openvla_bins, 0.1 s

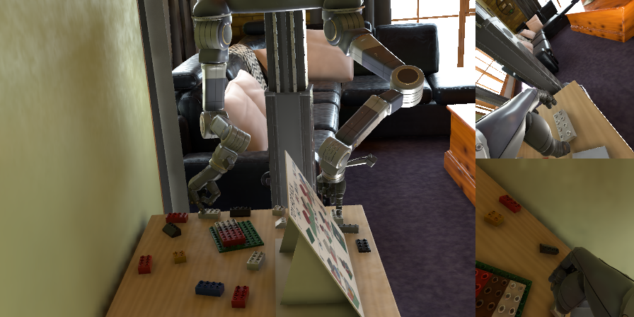R -102 155 1817, 8 94 32, -100 9 -2, 0, tips 21 44 80, 17 48 124, 6 43 75, -10 40 66, -22 39 60. L 293 139 1787, 7 94 33, -5 33 -94, 76, tips 15 -1 124, 24 -92 125, 7 -92 125, -10 -40 66, -22 -39 60. Base. Camera 777, -8 -94 -32

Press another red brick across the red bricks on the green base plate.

111 127 138 127 138 131 0 128 128 128 128 128 128 128 128 128 128 128 128 128 128 128 128 128 128 128 128 128 202 128 128 128 128 128 128 128 128 128 128 128 128 128 128 128 128 128 128
